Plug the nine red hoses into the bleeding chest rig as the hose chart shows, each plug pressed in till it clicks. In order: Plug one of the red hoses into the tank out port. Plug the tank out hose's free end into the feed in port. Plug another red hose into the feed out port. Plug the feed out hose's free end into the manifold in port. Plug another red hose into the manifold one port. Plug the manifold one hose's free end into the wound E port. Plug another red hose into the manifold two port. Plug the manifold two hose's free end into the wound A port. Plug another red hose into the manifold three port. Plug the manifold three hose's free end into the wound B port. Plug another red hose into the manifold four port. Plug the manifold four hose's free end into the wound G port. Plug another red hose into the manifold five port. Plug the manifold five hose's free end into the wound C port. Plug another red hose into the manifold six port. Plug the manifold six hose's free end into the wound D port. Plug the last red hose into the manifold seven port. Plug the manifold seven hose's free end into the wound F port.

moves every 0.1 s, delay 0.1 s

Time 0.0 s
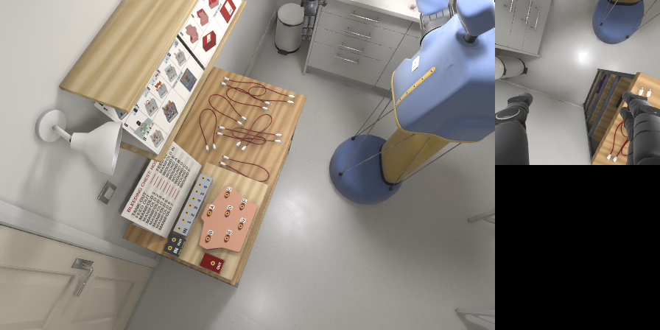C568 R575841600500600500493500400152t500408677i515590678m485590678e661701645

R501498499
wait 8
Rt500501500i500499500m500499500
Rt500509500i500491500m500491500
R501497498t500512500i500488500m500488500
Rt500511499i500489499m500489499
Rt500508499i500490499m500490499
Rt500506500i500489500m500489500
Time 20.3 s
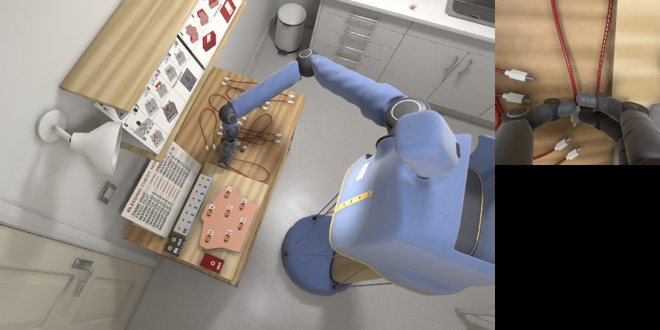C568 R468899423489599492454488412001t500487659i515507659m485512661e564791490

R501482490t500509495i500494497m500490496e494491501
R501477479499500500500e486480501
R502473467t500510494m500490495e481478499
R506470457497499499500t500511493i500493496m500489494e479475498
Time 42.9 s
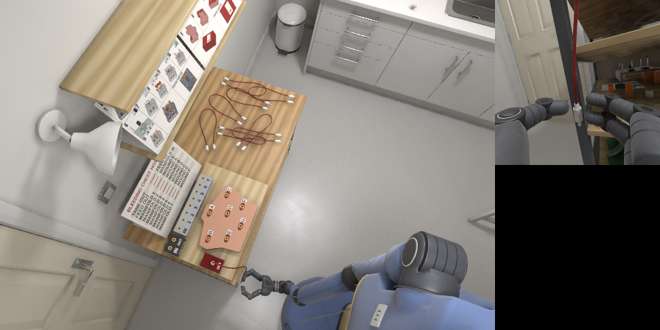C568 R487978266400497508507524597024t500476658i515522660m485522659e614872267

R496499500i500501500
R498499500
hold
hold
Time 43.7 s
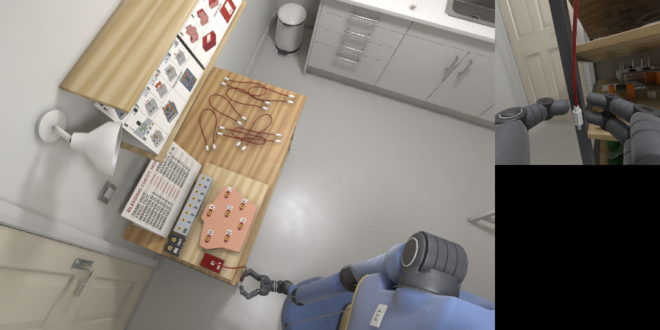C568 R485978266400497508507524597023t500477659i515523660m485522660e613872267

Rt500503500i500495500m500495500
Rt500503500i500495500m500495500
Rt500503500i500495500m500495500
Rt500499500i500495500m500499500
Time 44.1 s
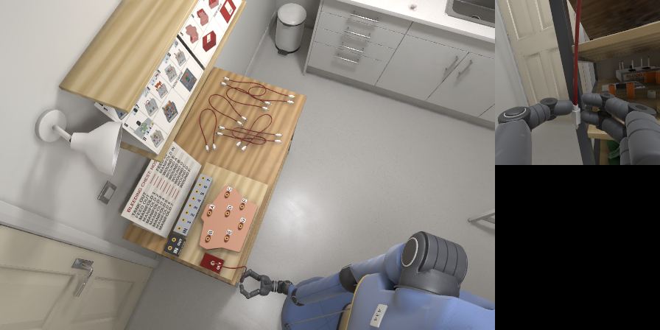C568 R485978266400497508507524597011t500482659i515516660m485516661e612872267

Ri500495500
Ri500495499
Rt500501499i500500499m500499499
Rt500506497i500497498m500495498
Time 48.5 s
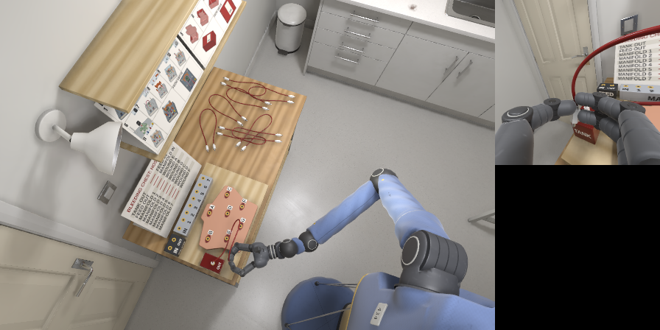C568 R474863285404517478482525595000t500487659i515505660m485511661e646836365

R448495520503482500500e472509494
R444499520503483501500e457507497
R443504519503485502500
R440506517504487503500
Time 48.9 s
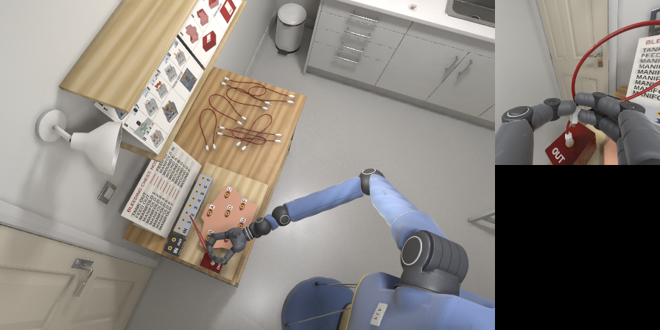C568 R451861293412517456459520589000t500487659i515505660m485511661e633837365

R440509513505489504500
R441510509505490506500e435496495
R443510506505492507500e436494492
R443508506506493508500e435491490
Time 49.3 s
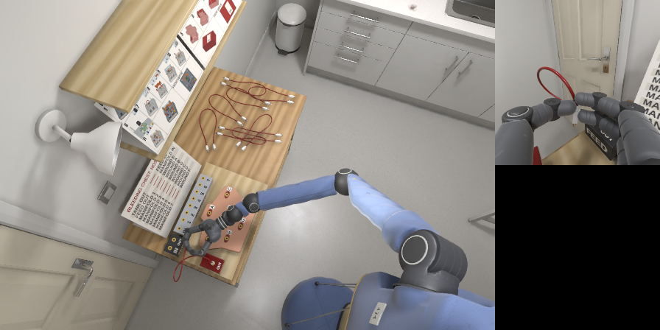C568 R425865299419513443444510582000t500487659i515505660m485511661e606836365

R443507507507493508500e434488488
R458514504506496505500e448491488
R477522499504498501500
R492520497502500500500
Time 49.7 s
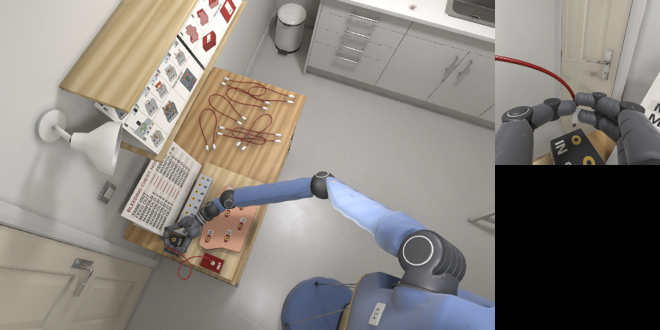C568 R403872301423509437436498577000t500487659i515505660m485511661e580832360

R498511497
R501506498t500512493
R500501498t500509495i500495497m500491496
Rt500507497i500496498m500493497
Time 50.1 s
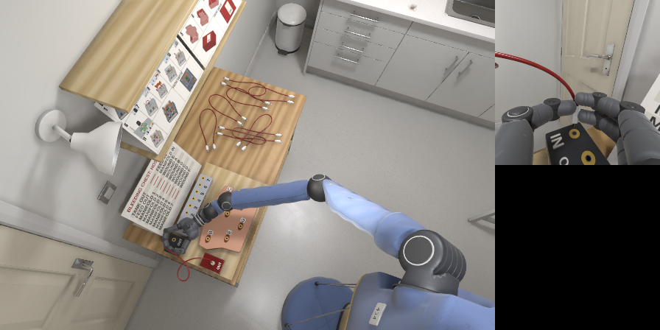C568 R402877300423510437436497577000t500487659i515505660m485511661e576833357

Rt500507496
hold
hold
hold
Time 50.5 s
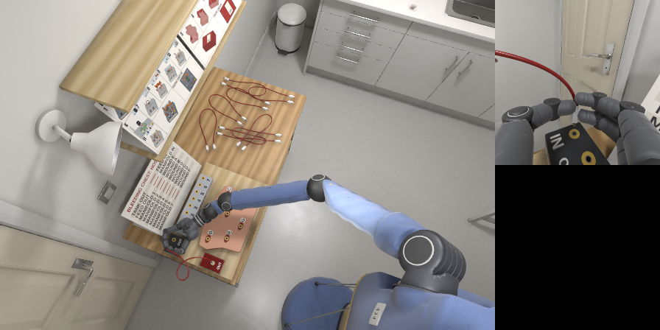C568 R402877300423510437437497577000t500486660i515505660m485511661e576833356

R502498498
hold
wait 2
R501498499
R502498501
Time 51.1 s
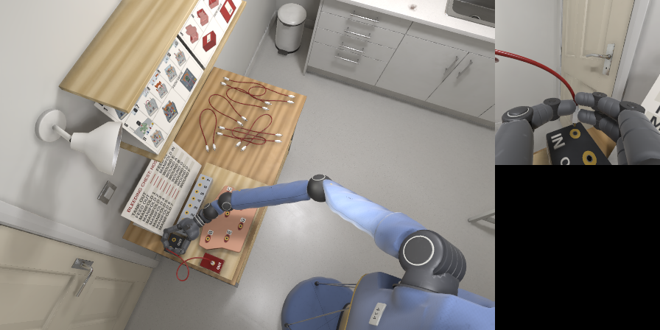C568 R402877300423510437437497577000t500486660i515505660m485511661e576833357

R503499502
R504500503
R504500503
R504499503
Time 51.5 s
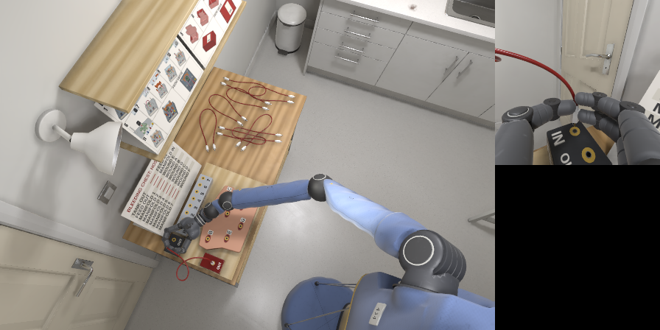C568 R403877301423510437437497577000t500486660i515505660m485511661e577833357

R503499501
R500501499
R498502498
R498502497
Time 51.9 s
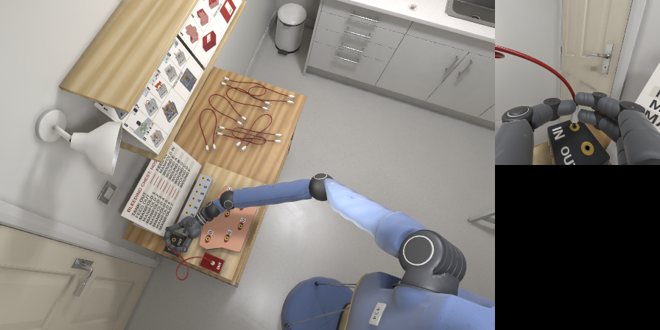C568 R404877302423510437437497577000t500486660i515505660m485511661e578833358

R498502497
R498502497
R498502497
R499502496
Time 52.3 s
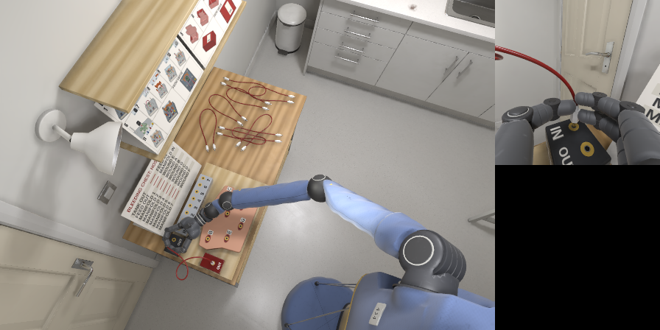C568 R403879301423510437437497577000t500486660i515505660m485511661e576833356

R499502496
R498502496
R498503497t500508495i500495497m500492496
R501497499t500510494i500494496m500491495
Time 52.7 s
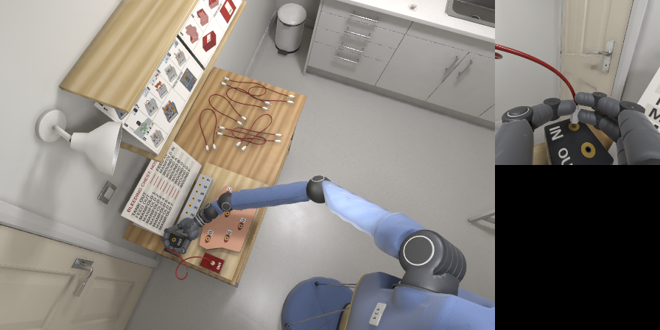C568 R402880301423510437437497577000t500486660i515505661m485511661e575834355

R502497499
hold
hold
hold
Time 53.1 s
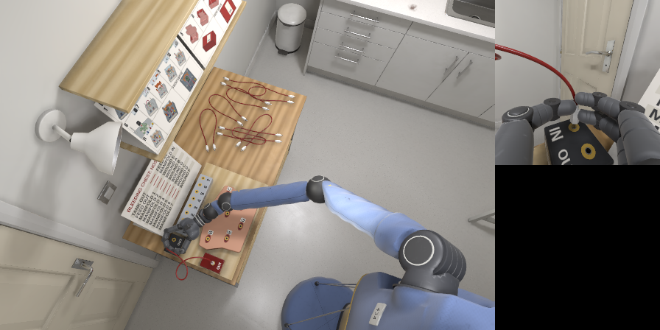C568 R402880300423510437437497577000t500486659i515505661m485511661e575834355

hold
R501500498t500507496i500496497m500493496
R502502499
R502505499i500495497
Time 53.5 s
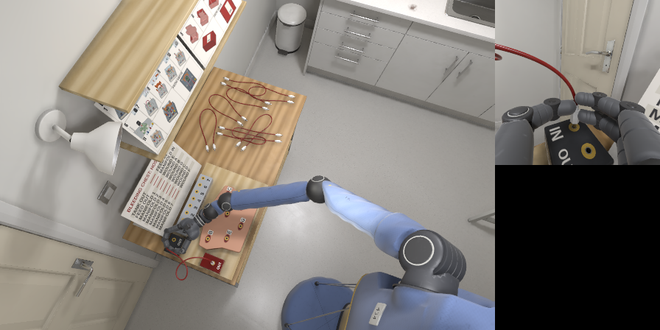C568 R402880300423510437437497577000t500486659i515505661m485511661e575834355

R503507500t500509495i500494496m500491496
R504508501t500510494i500493496m500490495
R504509501t500511493i500493495m500489494
R503510501t500512493i500492495m500488494
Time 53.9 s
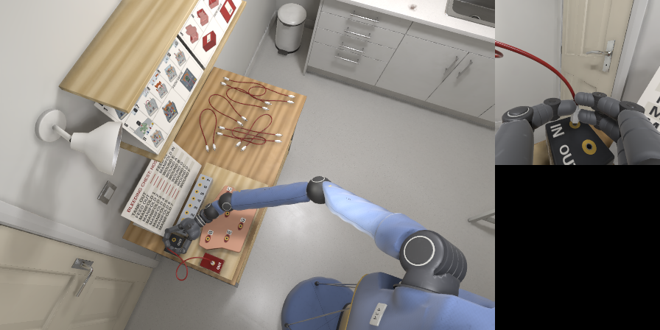C568 R403881301423510437437497577000t500487659i515505660m485512661e575834355

R503510501t500513491i500491494m500487493
R503511501
R503511501
R503508501t500513492
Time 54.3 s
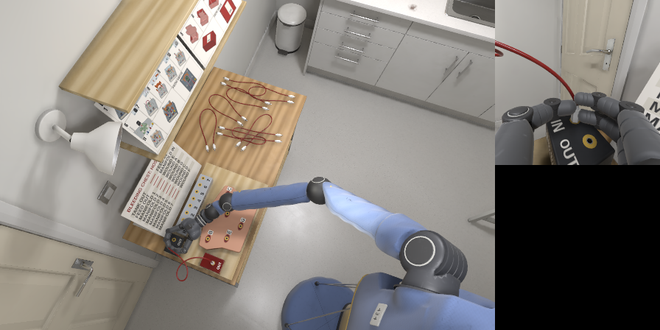C568 R403883301423509437437497577000t500487659i515504660m485512661e575834354

R503510501
hold
hold
R503510501
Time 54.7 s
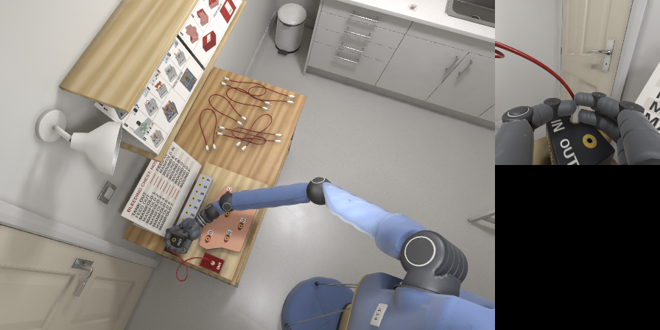C568 R403883301423509437436497577000t500487659i515504660m485512662e575835354

R500499499500500500500
R501500499t500509493i500497496m500491494
R503500499t500499497i500508499m500501497
Rt500490500i500517500m500510498
R503501499t500488501i500518501m500511499
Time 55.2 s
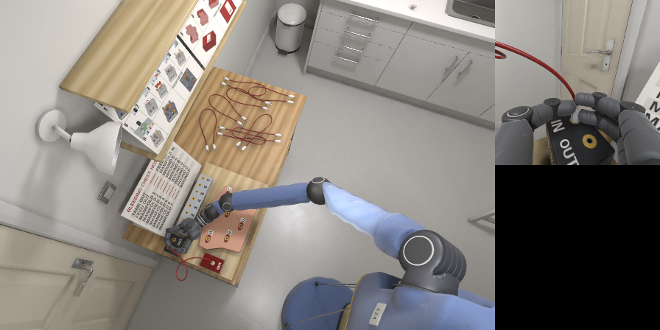C568 R403883301423509437436497577000t500486659i515506659m485512661e576835354

Rt500487503m500510501
Rt500495500m500505501
R503496501t500500499i500501500m500501500
R506494504
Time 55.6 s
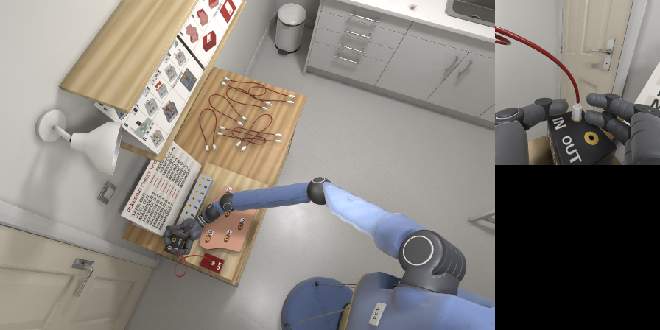C568 R404883301423509437436497577027t500474660i515523660m485523660e576835354

R512488509
R519480513
R524467516501500500500
R524454515502499500500e526484529
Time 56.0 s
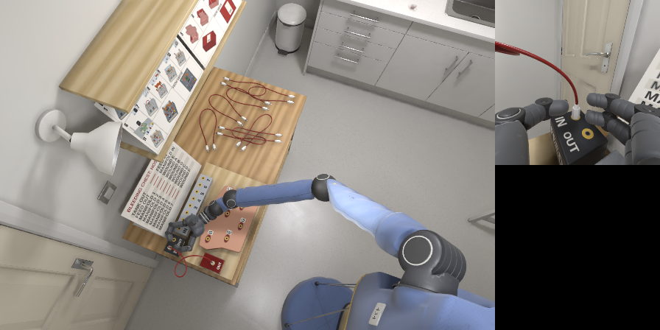C568 R407880304423509437437497577026t500475658i515523660m485523660e583834359

R524456514508494504500e516472535
R525468513515488508500
R521477512518484510500
R516481510518481510500
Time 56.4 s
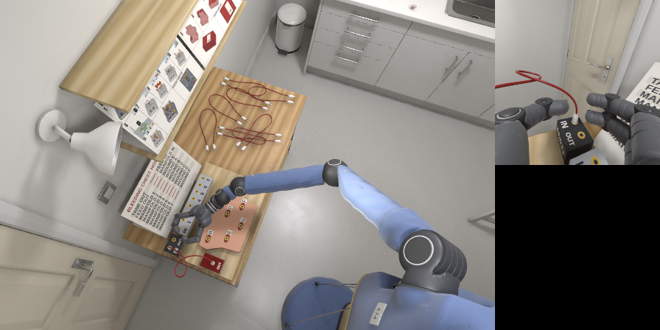C568 R418863311426512434433488573026t500475658i515523660m485523660e592823374

R514483509519479510500
R514485509519479510500
R515486509518479510500
R516488510518478510500
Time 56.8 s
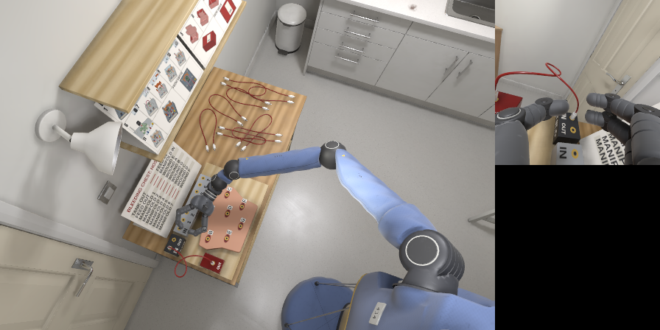C568 R427855316445524420420456542025t500475658i515523660m485523660e585805385

R516489510517478510500
R517491509517478510500
R518493510517477510500e464447507
R519494510516476509500e463445503
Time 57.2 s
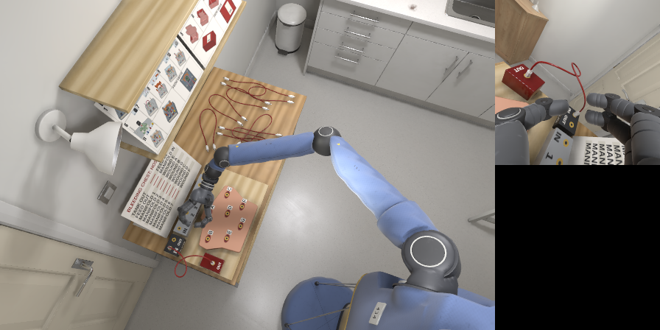C568 R435852320466538414422437503025t500475658i515523660m485523660e574785391

R520497510516477509500
R521499509517477510500
R522501508517477510500
R521502507516477510500
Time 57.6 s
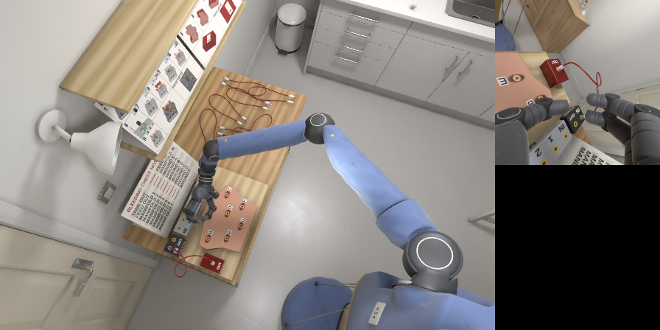C568 R443852325484552416436430469025t500475658i515523660m485523660e564765394

R521504506517477510500
R521506505517478510500
R520506504517478511500
R519507503517478511500
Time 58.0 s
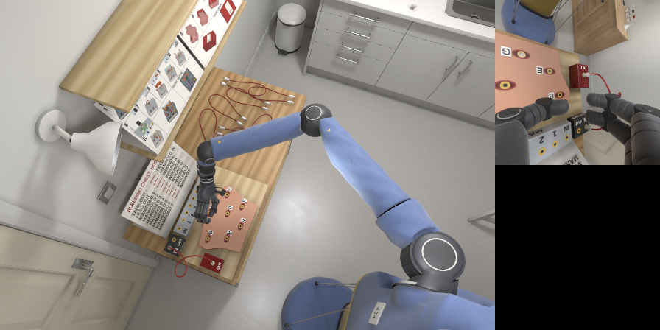C568 R454855329501572430467434432025t500475658i515523660m485523660e558751394

R518507502517478510500
R517507501517478510500e490475495
R515506499516478510500
R515506498516478509500
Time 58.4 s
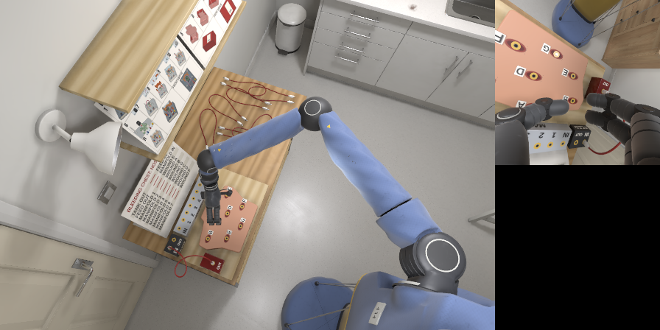C568 R461859331507585448498448414025t500475658i515523660m485523660e556740393

R515507498516478509500
R514506498516478509500
R514505497516478508500
R515505497516478508500e490485494
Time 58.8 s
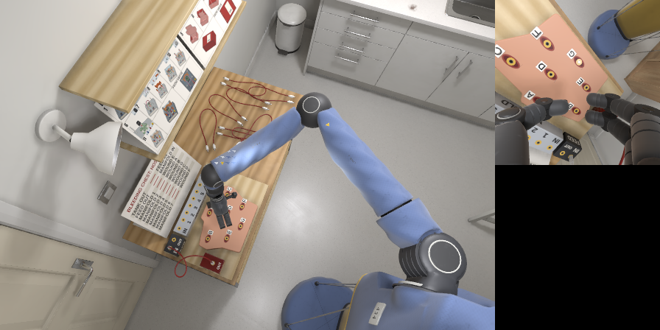C568 R468863331506597476539475411025t500475658i515523660m485523660e553732392

R519505499514479506500
R523504502512482504500
R521503503507488502500
R513500502503495500500
